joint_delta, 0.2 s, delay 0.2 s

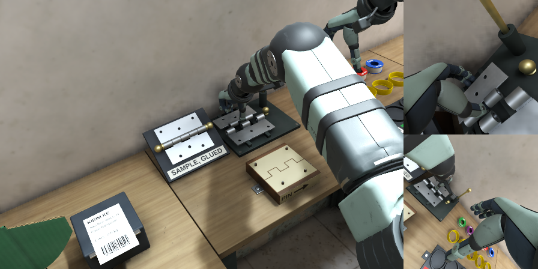R joints 152 17 62 118 61 -12 8, 450 -64 257, 0 0 -100, 100 0 0, 81, tips 13 -10 103, 18 89 104, 3 90 105, -11 90 102. L joints 112 -13 13 64 16 -10 7, 671 54 27, 1 -1 -100, -100 0 -1, 49, tips 13 -9 105, 20 -70 105, 5 -70 105, -8 -34 56. Torso joints 685. Base. Camera -7 477 646, 69 -32 -65, -50 -86 -10

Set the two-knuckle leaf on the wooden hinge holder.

R500500500499500500500500 L490499498494500504500501t500500500i500500500m500500500r500500500 B500500500
